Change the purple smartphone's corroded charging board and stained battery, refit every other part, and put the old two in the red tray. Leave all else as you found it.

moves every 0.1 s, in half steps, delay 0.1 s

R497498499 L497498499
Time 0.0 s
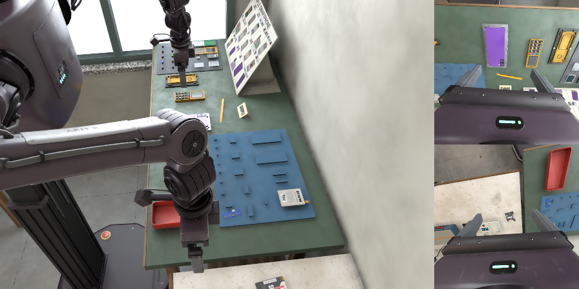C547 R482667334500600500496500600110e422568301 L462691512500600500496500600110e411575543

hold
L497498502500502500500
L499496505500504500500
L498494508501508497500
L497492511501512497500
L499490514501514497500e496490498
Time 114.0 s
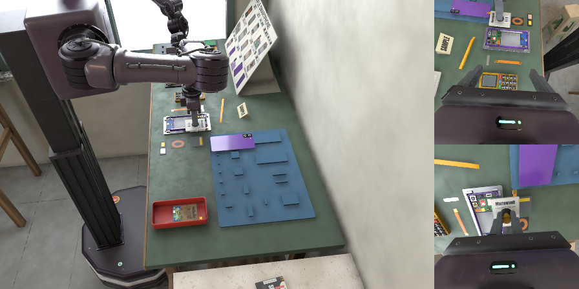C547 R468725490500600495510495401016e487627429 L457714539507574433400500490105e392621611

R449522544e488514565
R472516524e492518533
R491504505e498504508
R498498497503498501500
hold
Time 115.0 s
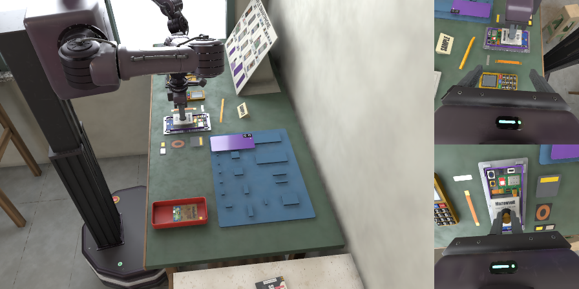C547 R457729501500600496510496401016e485628444 L457713539507574433400500490105e392621611

R500512493
R499516494
R499516498499500498500
R500508500487500498500
R497500499475500496500e479490573
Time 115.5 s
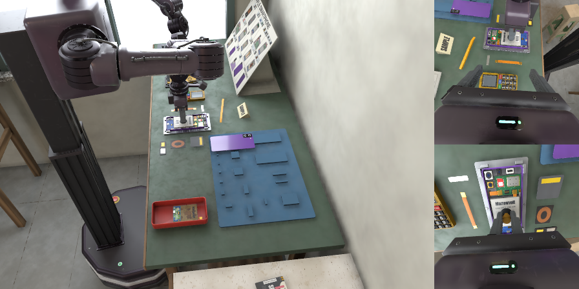C547 R458733500500600496510496401016e485630444 L457713539507574433400500490105e392621611

R497498499469500495500e471478587
R497500499467500496500e461480591
R498504497475500496500
R500510496483498499500e471498552
R500512496490500499500
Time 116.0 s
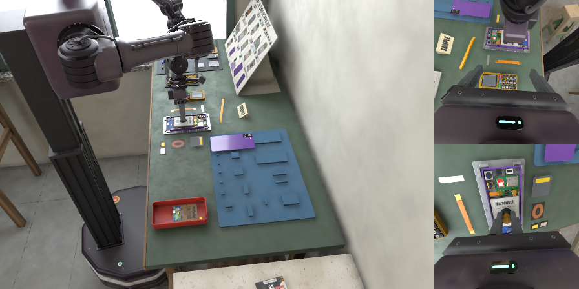C547 R458732501503595470510470405017e477626464 L457713539507574433400500490105e392621611

R500506496
R500486496e498482504
R500470496e499462505
R498474497e500472504
Re499490503
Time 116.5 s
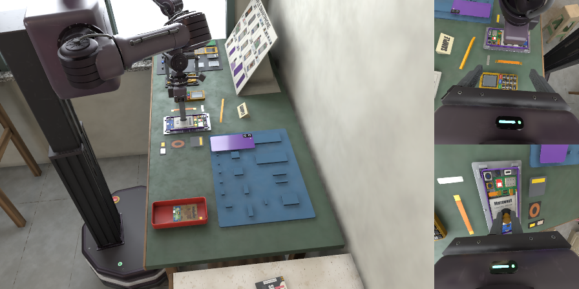C547 R458729501504594466509466406017e475621468 L457714539507574433400500490105e392621611

hold
hold
hold
hold
R500500496
R501500495
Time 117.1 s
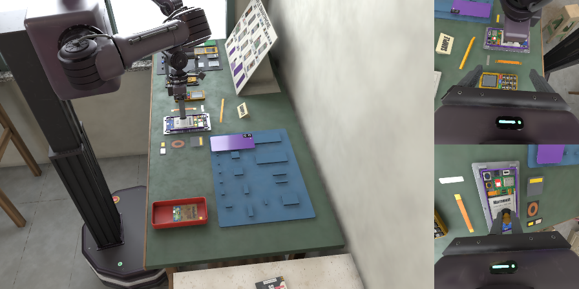C547 R458728501504594466509466407017e475620468 L457713539507574433400500490105e392622611

hold
hold
R514488489513500502500 L499508487509474511486
R533476481525500504500 L500518477519446524471
R554480470523500503500 L500518472523438526500
